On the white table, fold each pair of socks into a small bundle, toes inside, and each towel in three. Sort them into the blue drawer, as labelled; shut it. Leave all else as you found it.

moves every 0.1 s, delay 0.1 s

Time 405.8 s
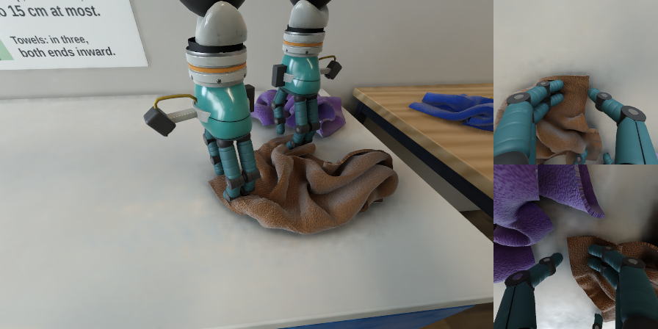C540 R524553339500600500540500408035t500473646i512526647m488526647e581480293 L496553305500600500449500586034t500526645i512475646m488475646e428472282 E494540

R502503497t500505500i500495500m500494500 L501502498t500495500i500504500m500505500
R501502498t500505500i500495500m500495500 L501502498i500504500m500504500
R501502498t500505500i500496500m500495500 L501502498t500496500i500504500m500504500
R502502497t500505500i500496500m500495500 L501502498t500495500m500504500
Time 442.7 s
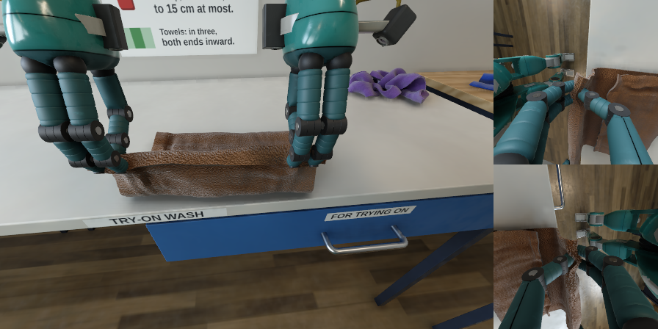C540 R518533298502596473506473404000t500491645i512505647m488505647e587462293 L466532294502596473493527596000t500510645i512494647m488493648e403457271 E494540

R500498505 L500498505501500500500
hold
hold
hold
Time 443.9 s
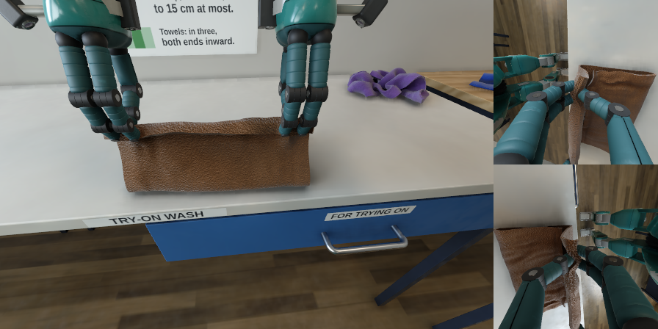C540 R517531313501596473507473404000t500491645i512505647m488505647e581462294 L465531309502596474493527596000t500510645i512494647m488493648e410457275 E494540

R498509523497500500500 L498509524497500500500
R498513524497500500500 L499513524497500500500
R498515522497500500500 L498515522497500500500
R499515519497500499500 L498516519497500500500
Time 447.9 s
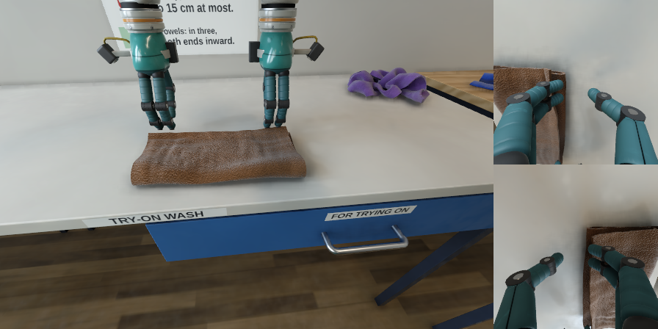C540 R516544348501600497508497400037t500473645i512526647m488527647e564470296 L463544345500600497492503600037t500527645i512474646m488474647e429468282 E494540

R507477496503497501500e519480500 L506477494503498501500
R509478498502495501500 L508478494502496500500
R511477500500493500500 L511478492501494500500
R515478502500490500500 L516478489500492500500
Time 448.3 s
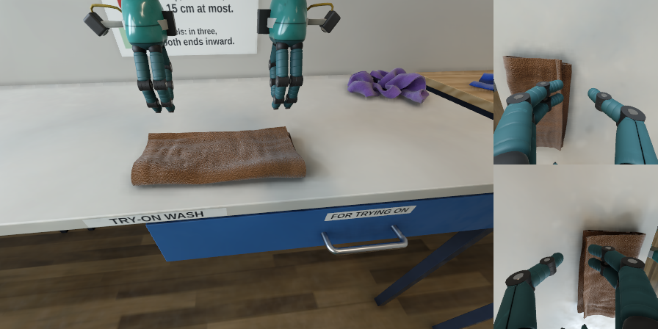C540 R521533348500600500517500401037t500473645i512526647m488527647e571462296 L467533341499600500485500599037t500527645i512474646m488474647e425460281 E494540

R519477502500489500500 L520477487500491500500
R523477502500489500500 L526477484500491500500
R526478502500489500500 L530478482500491500500
R529480503499489500500 L534480480500492499500
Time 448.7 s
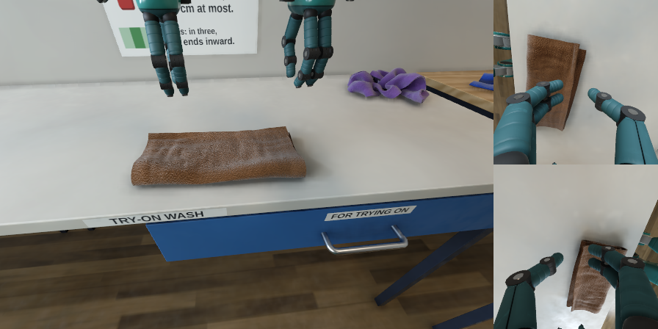C540 R530524349500600500531500405037t500473645i512526647m488527647e580457294 L477524335499600500472499596037t500527645i512474646m488474647e427453281 E494540

R531483503499489500500 L536483478500492499500
R532487503500489500500e520491493 L537487478499492500500e517486501
R531490503500490500500e519492493 L537489479499492500500
R529492503500492500500e517495494 L536492480500494500500
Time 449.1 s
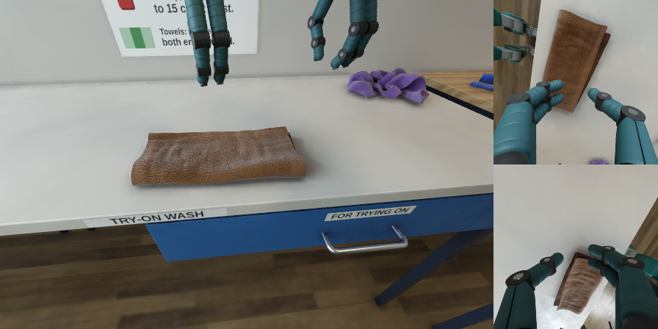C540 R543518350500600500546500411037t500473645i512526647m488527647e588454292 L493518326500600500461500592037t500527645i512474646m488474647e433447281 E494540

R527496503500493500500 L533496481500494500500
R523498503500494500500 L529497483500495500500
R516498502500496500500e511519497 L526497485500496499500
R508499501e507524499 L517499489
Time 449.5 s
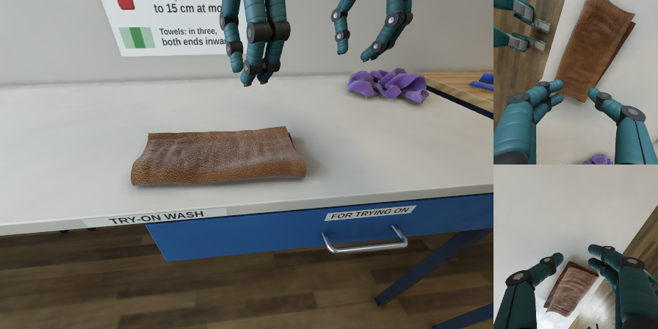C540 R553516351500600500554500416037t500473645i512526647m488527647e595456290 L506516318500600500454500589037t500527645i512474646m488474647e441445282 E494540

L507500496500499500500
L501500500
hold
hold
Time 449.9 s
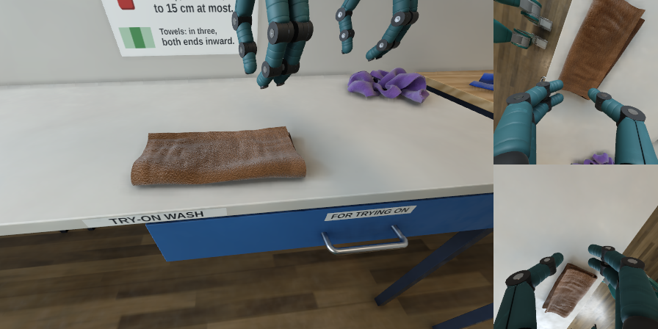C540 R553516351500600500554500416037t500473645i512526647m488527647e595459290 L507516317499600500453499589037t500527645i512474646m488474647e442445282 E494540

B501499500
B502496500
B504492500
B505488500
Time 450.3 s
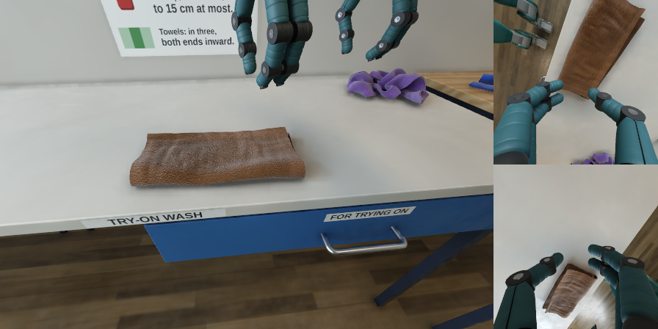C540 R553516351500600500554500416037t500473645i512526647m488527647e595459290 L507516317500600500453500589037t500527645i512474646m488474647e443445282 E494540

B507485500
B509482500
B511479500
B512476500
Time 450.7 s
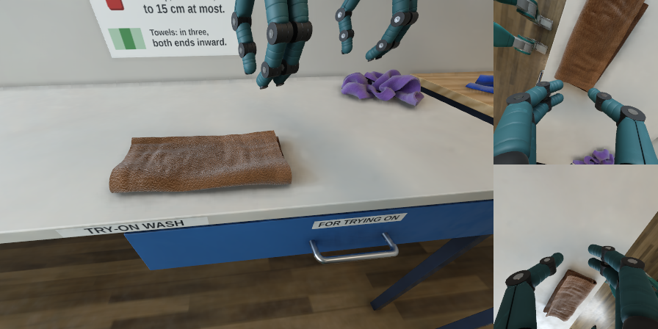C540 R553516351500600500554500416037t500473645i512526647m488527647e595459290 L507516317500600500454500589037t500527645i512474646m488474647e442445282 E494540

B513473500
B514471500
B515469500
B516467500
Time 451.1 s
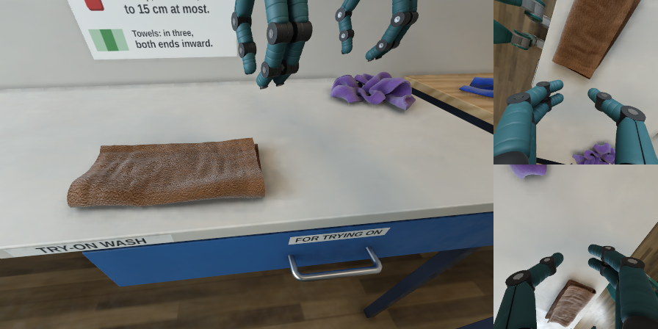C540 R553516351500600500554500416037t500473645i512526647m488527647e595459290 L507516317500600500454499589037t500527645i512474646m488474647e442445282 E494540

B517465501
B518463501
B519462500
B519461500
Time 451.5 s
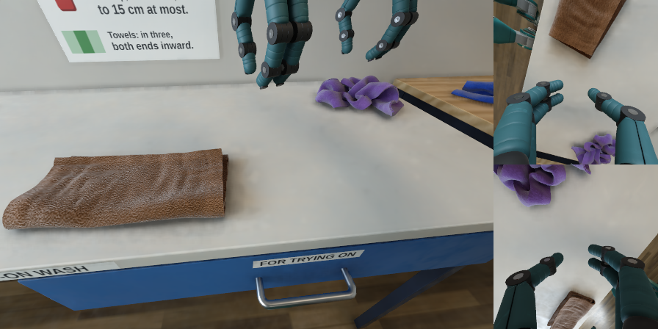C540 R553516351500600500554500416037t500473645i512526647m488527647e595459290 L507516317500600500454499589037t500527645i512474646m488474647e442445282 E494540

B519461500
B519461500
B519462500
B518462500
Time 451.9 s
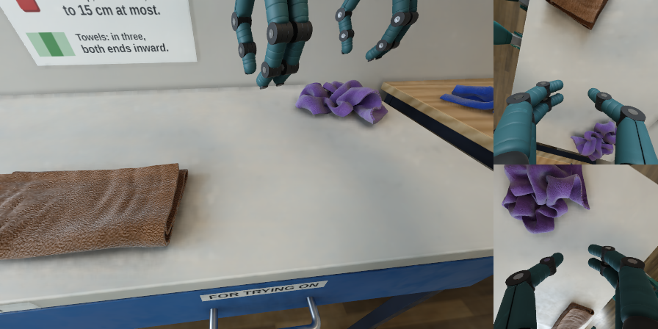C540 R553516351500600500554500416037t500473645i512526647m488527647e593459289 L507516317500600500454500589037t500527645i512474646m488474647e440445280 E494540

R500500500 B518462500
B518463500
B517465500
B516467500
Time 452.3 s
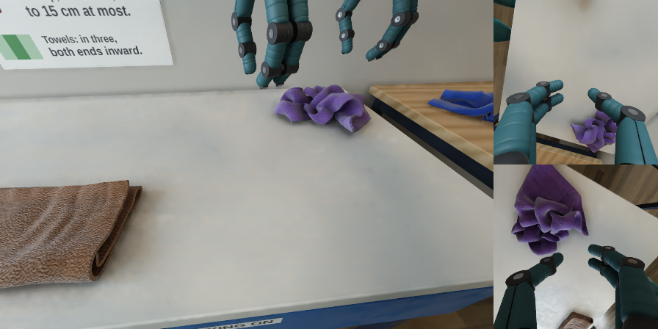C540 R553517351500600500554500416037t500473645i512526647m488527647e595459290 L507516317499600500454500589037t500527645i512474646m488474647e442445282 E494540

B515469500
B514471500
B513474500
B512477500
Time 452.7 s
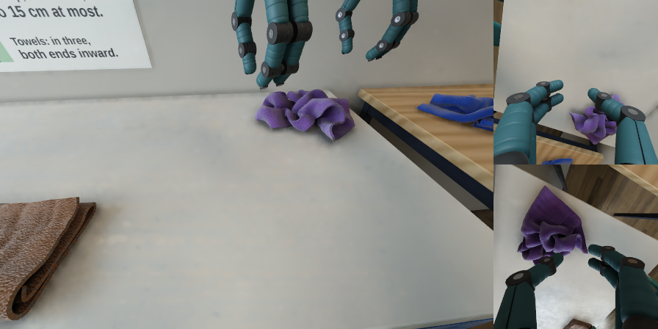C540 R553517351500600500554500416037t500473645i512526647m488527647e595459290 L507516317499600500454499589037t500527645i512474646m488474647e442445282 E494540

B510479500
B509482501
B507486501
B505489500
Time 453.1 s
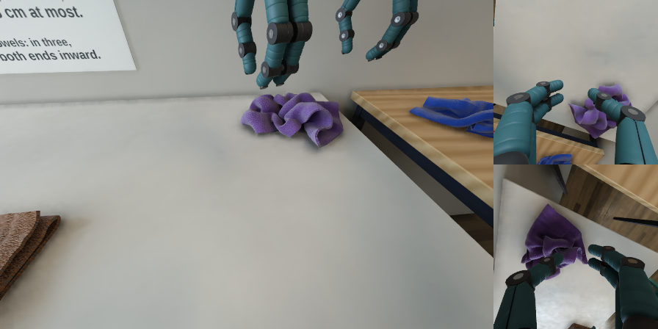C540 R553517351500600500554500416037t500473645i512526647m488527647e595459290 L507516317499600500454499589037t500527645i512474646m488474647e442445282 E494540

B503493499
B502496500
hold
hold
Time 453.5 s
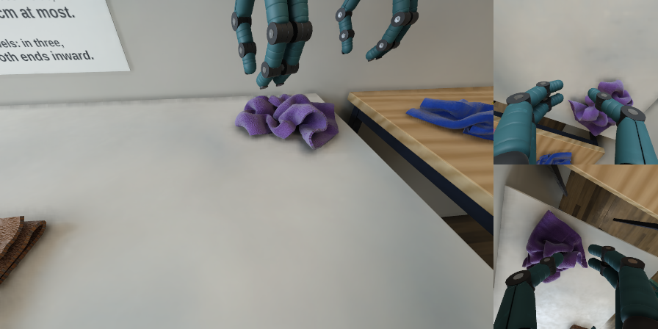C540 R553517351500600500554500416037t500473645i512526647m488527647e595459290 L507516317499600500454499589037t500527645i512474646m488474647e442445282 E494540

hold
hold
hold
E498499
E483493
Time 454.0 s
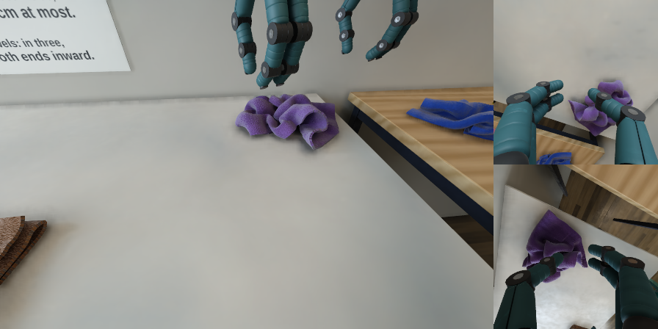C540 R553517351500600500554500416037t500473645i512526647m488527647e595459290 L507516317500600500453500588037t500527645i512474646m488474647e442445282 E494540

E461484
E444478
E446479
hold
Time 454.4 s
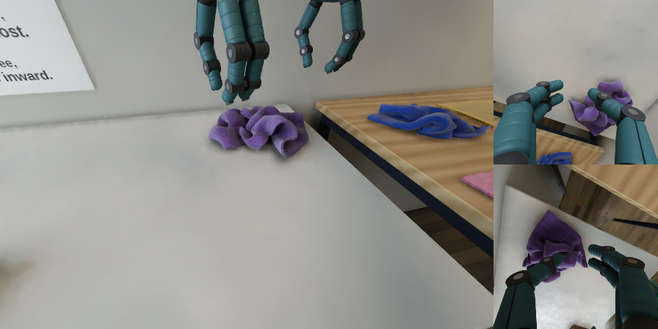C535 R527518358500600500571500429037t500473645i512526647m488527647e580461307 L489518315499600500436500577037t500527645i512474646m488474647e433447267 E482535

hold
hold
hold
hold
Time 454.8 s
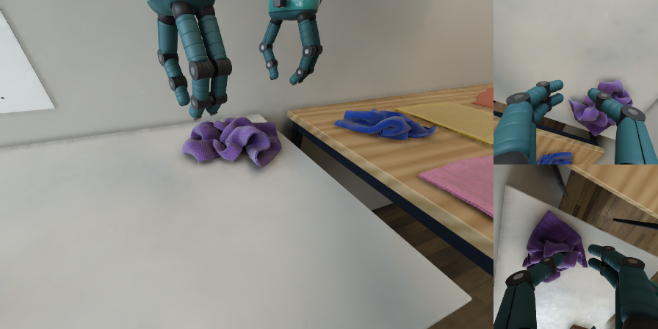C534 R522519359500600500573500432037t500473645i512526647m488527647e577461310 L486518315499600500433500574037t500527645i512474646m488474647e431447264 E480535

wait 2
B500500497
B500500485
B500500467
B500499451
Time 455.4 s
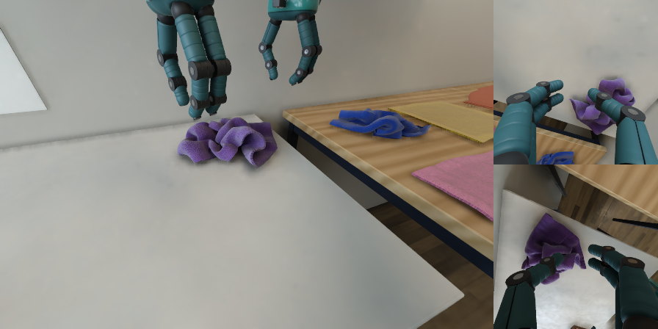C534 R522519359500600500573500432037t500473645i512526647m488527647e578461310 L486518315500600500433500574037t500527645i512474646m488474647e431447264 E480535

B500498442
B500499441
B500499448
B500499462
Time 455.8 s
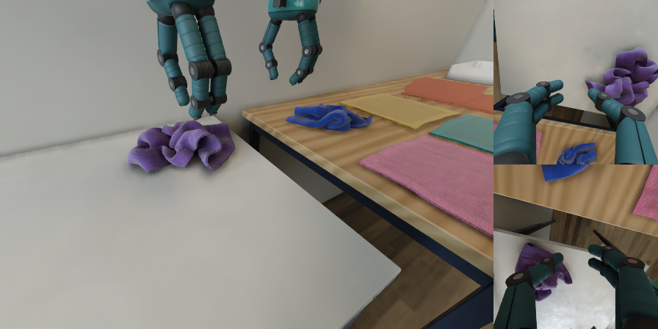C534 R522519359500600500573500432037t500473645i512526647m488527647e577461310 L486518315499600500433500574037t500527645i512474646m488474647e431447264 E480535

B500500480
hold
hold
hold
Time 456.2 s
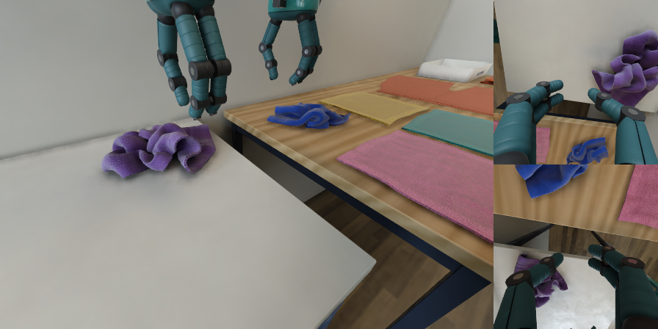C534 R522519359500600500573500432037t500473645i512526647m488527647e578461310 L486518315499600500433499574037t500527645i512474646m488474647e431447264 E480535

hold
hold
E503499
E521499
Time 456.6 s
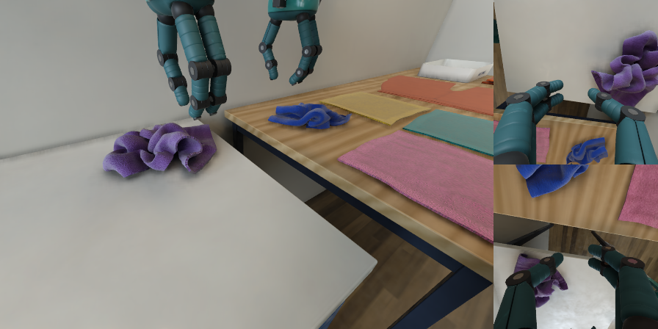C534 R522519359500600500573500432037t500473645i512526647m488527647e578461310 L486518315499600500433500575037t500527645i512474646m488474647e431447265 E480534

E545500
E561500
E556500
hold
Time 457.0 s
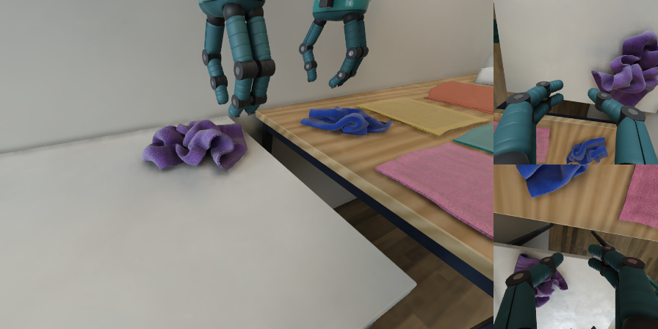C534 R549519352500600500557500418037t500473645i512526647m488527647e593461292 L504518316499600500450500587037t500527645i512474646m488474647e440447278 E492534

hold
hold
hold
hold
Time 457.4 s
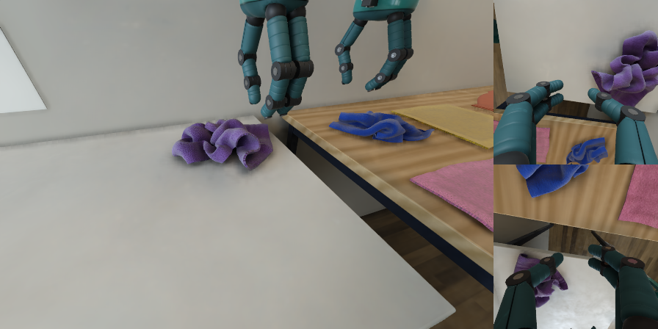C534 R556519349500600500552500415037t500473645i512526647m488527647e596461287 L509519316500600500455500589037t500527645i512474646m488474647e443447282 E495534

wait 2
L500500501500504500500
L499500502500508500500
L499501502500509500500
L499501502500509500500
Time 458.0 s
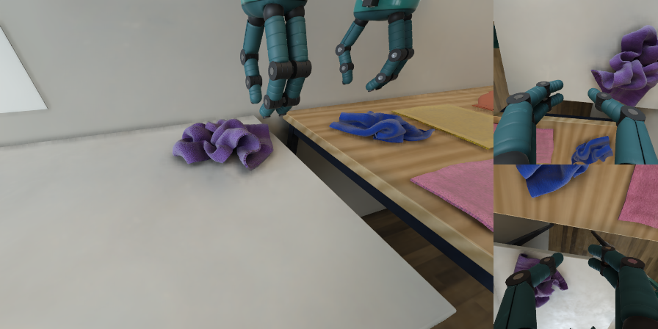C534 R556519349500600500552500415037t500473645i512526647m488527647e596461287 L509519317500600500464500593037t500527645i512474646m488474647e443448282 E495534

L500501502500510500500
L500501502500510500500
L499501502500510500500
L499501502500510500500
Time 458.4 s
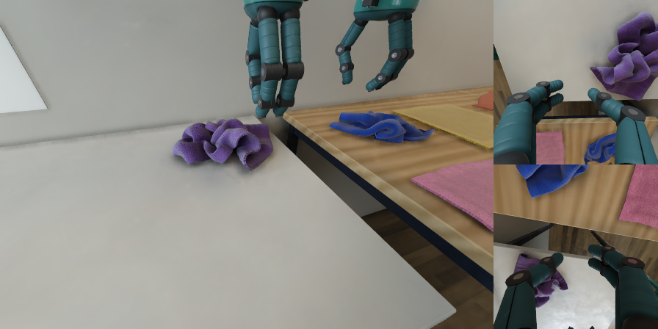C534 R556519349500600500552500415037t500473645i512526647m488527647e596461287 L509519317500600500478500598037t500527645i512474646m488474647e443449282 E495534

L499500502500510500500
L500500502500511500500
L500501503500511500500
L500502503500512500500
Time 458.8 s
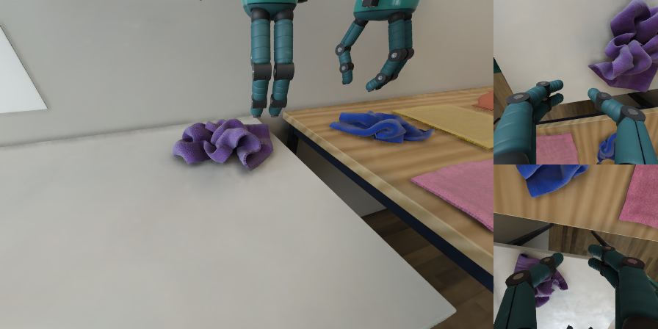C534 R556519349500600500552500415037t500473645i512526647m488527647e596461287 L509519319500600500494500600037t500527645i512474646m488474647e443450283 E495534

L499501502500512500500
L499501502500512500500
L499501503500513500500
L500501503500514500500
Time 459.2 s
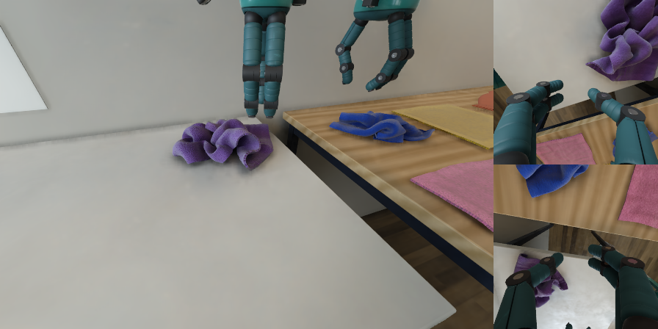C534 R556519349500600500552500415037t500473645i512526647m488527647e596461287 L508520320500600500513500599037t500527645i512474646m488474647e443451283 E495534

L499501503500514500500
L499502502500514500500
L499502502500515500500
L500502503500515500500
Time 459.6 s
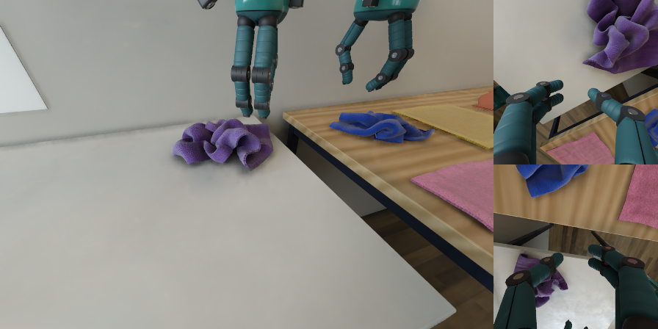C534 R556519349500600500552500415037t500473645i512526647m488527647e596461287 L508520321500600500534500594037t500527645i512474646m488474647e443452283 E495534

L500502503500516500500
L499502503500516500500
L499502503500517500500
L500502503500517501500
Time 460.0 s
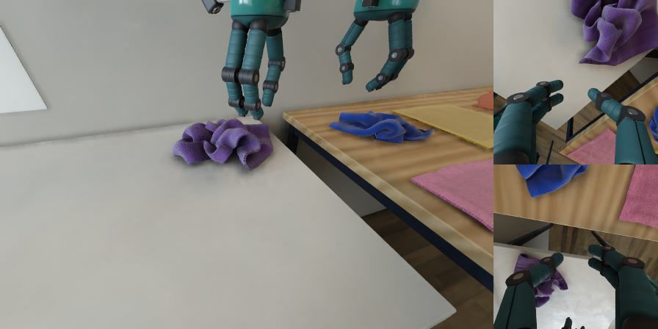C534 R556519349500600500552500415037t500473645i512526647m488527647e596461287 L508521322500600500556500583037t500527645i512474646m488474647e443454283 E495534

L500502502499517502500
L500502502499517503500
L500502503499517504500
L500503503499518504500
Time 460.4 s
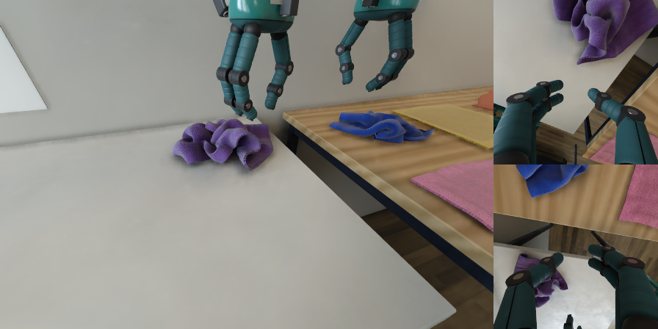C534 R556519349500600500552500415037t500473645i512526647m488527647e596461287 L507522323496600499576504565037t500527645i512474646m488474647e447455283 E495534

L500503502499518505500
L500503502499518505500
L501503503499518505500
L500503503499518505500
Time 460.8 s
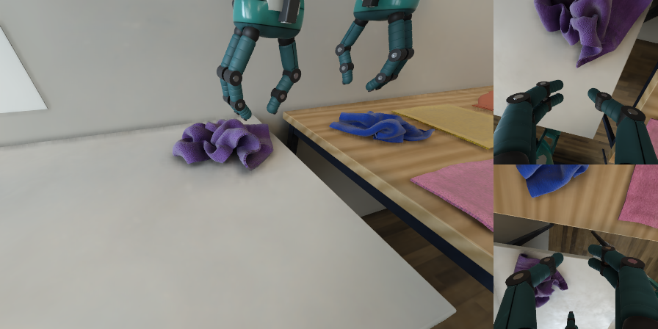C534 R556519349500600500552500415037t500473645i512526647m488527647e596461287 L507524324488599500591511539037t500527645i512474646m488474647e452456283 E495534

L500503502499518505500
L500503502499518505500
L500504502499518505500
L500504502499518505500
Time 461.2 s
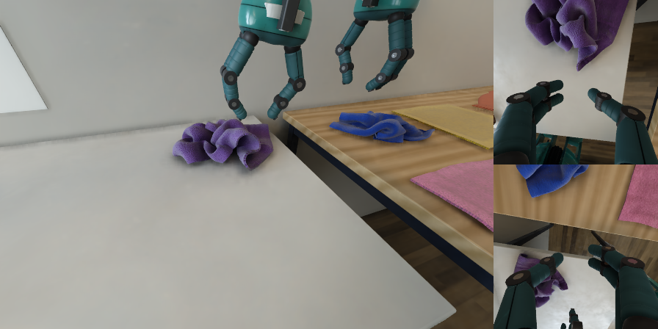C534 R556519349500600500552500415037t500473645i512526647m488527647e596461287 L507525325481598502597518516037t500527645i512474646m488474647e456457283 E495534

L500504502499518505500
L500503502499518505500
L500503502499518505500
L500504502499517504500
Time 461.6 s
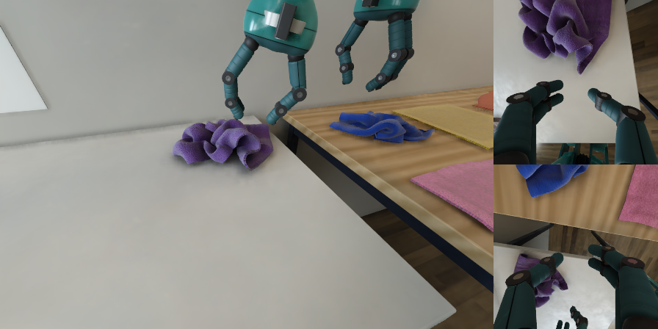C534 R556519349500600500552500415037t500473645i512526647m488527647e596461287 L507526326475597506596525489037t500527645i512474646m488474647e459457282 E495534

L500505503499517504500
L500505503499517505500
L500505502501516505500
L500504502503515505500
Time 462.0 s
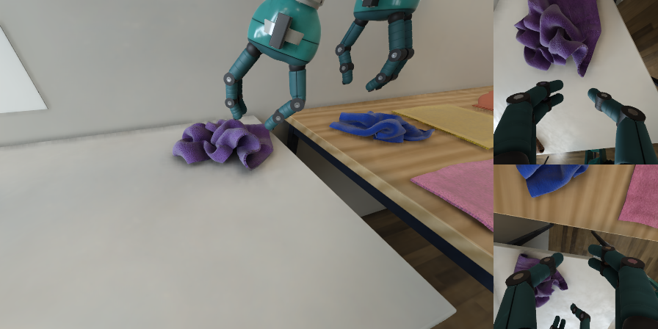C534 R556519349500600500552500415037t500473645i512526647m488527647e596461287 L507529328471595513588532465037t500527645i512474646m488474647e461458282 E495534

L500505502504514505500
L500505502505513505500
L500505503506513505500
L499505503506513505500
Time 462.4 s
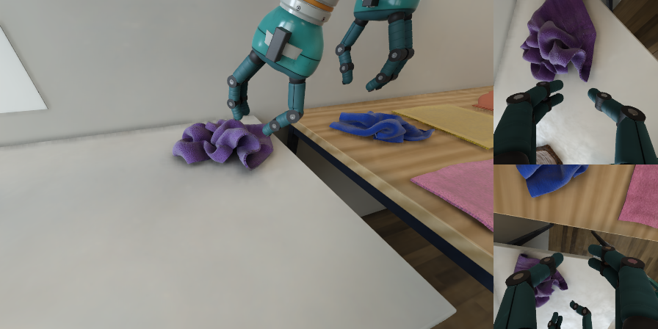C534 R556519349500600500552500415037t500473645i512526647m488527647e596461287 L507531329468591526577541451037t500527645i512474646m488474647e461457282 E495534

L499506503505512505500
L499506503505511505500
L500506503505511504500
L499505503505511504500
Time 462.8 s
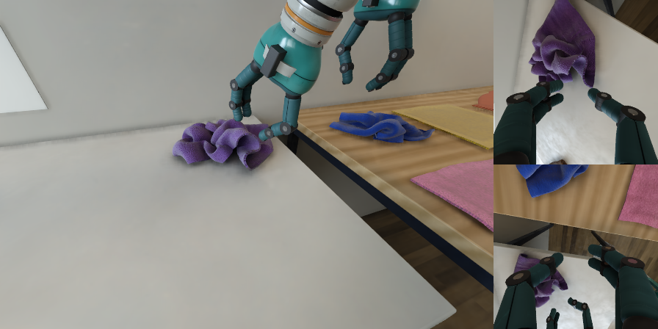C534 R556519349500600500552500415037t500473645i512526647m488527647e596461287 L506533331467586538564551442037t500527645i512474646m488474647e460456282 E495534

L499505503504511504500
L499506502504511504500
L499506502504510504500
L499506503504509504500
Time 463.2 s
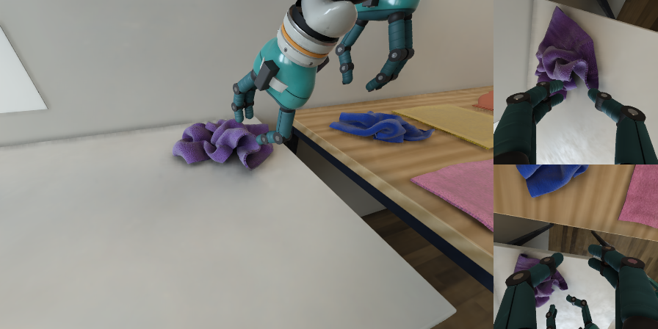C534 R556519349500600500552500415037t500473645i512526647m488527647e596461287 L506536332469581550549559436037t500527645i512474646m488474647e459456282 E495534

L500505503504509504500
L500505503504509504500
L499505503504509503500
L499506503503509503500
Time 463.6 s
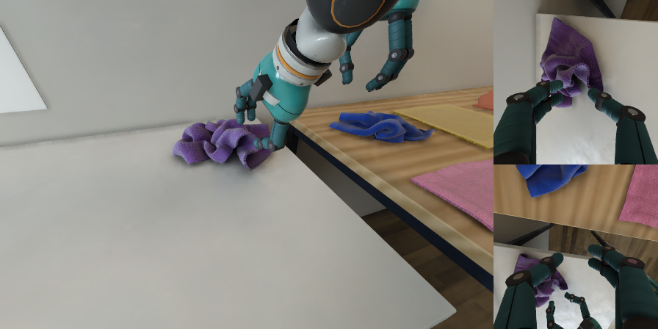C534 R556519349500600500552500415037t500473645i512526647m488527647e596461287 L506538334471576558538565434037t500527645i512474646m488474647e459456282 E495534

L499505502503508503500
L499505502503508503500
L499505503503508503500
L499505503503507503500
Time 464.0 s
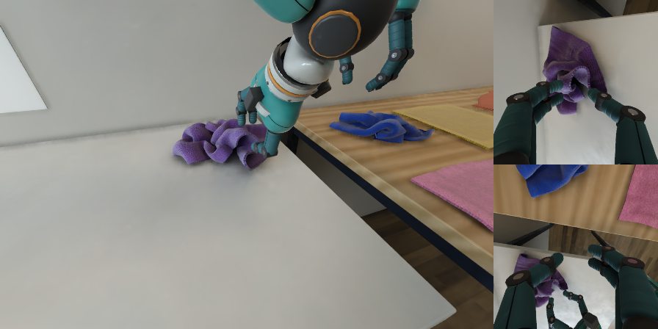C534 R556519349500600500552500415037t500473645i512526647m488527647e596461287 L505540335476572565527569433037t500527645i512474646m488474647e459456282 E495534

L500503501502505502500
L500501500
hold
hold
L499503503
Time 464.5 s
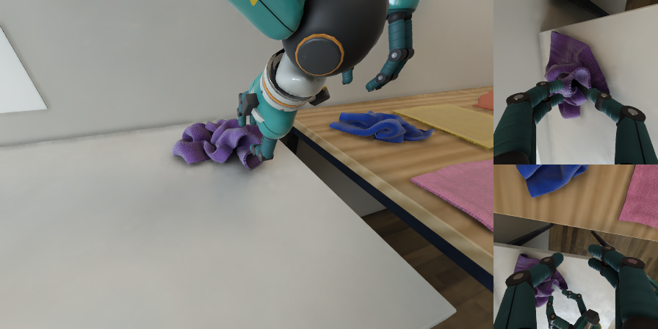C534 R556519349500600500552500415037t500473645i512526647m488527647e596461287 L505540335477571567523571433037t500527645i512474646m488474647e458456282 E495534

L498505506
L498506509
L497505511
L496504512
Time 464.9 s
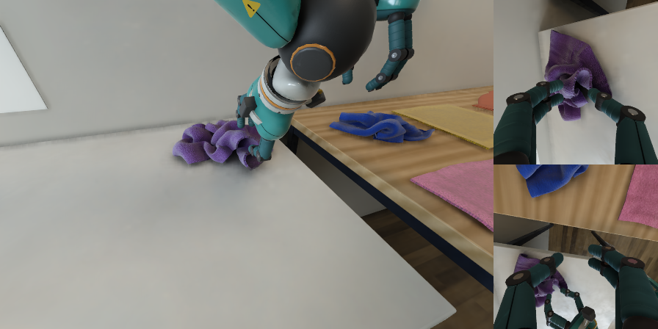C534 R556519349500600500552500415037t500473645i512526647m488527647e596461287 L504542338477571567523571433037t500527645i512474646m488474647e458458283 E495534

L495503514
L493503515
L493502514
L493501513
